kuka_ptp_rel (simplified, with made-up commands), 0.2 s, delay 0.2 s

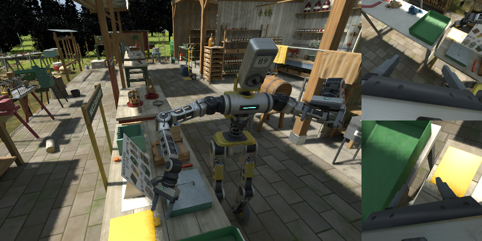R joints 66 74 -84 84 -128 52 69, 516 -537 189, 47 -34 -82, -65 -76 -6, 70. L joints 64 56 -14 126 -83 94 5, 388 186 528, 51 -58 -64, -81 -57 -13, 110. Torso joints 473. Base. Camera 1029 -485 901, -89 8 -46, 9 100 -1

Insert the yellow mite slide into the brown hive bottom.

R: PTP_REL {A1 -2.67, A2 -2.20, A3 -0.26, A4 -2.81, A5 -0.23, A6 2.34, A7 7.05}
